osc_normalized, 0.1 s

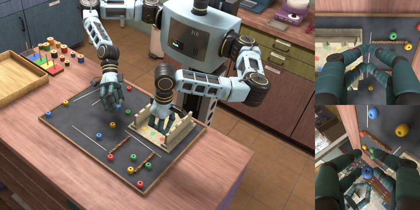R 531 -47 121, 55 62 -56, -71 0 -70, 16, tips 18 -16 131, 19 16 131, -19 16 131, -19 -17 131. L 515 172 143, 0 5 -100, 100 0 0, 0, tips 19 7 131, 19 -5 131, -19 -8 131, -19 5 130. Base. Camera 1174 576 949, -62 -41 -67, -61 79 8

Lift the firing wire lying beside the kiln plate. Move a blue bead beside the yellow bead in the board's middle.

[0.000, 0.000, 0.000, 0.000, 0.000, 0.000, 0.70, 0.000, 0.000, 0.000, 0.000, 0.000, 0.000, 0.000, 0.000, 0.000, 0.000, 0.000, 0.000, 0.000, 0.000, 0.000, 0.000, 0.000, 0.000, 1.00, 0.000, 0.000, 0.000, 0.000, 0.000, 0.000, 0.000, 0.000, 0.000, 0.000, 0.000, 0.000, 0.000, 0.000, 0.000]
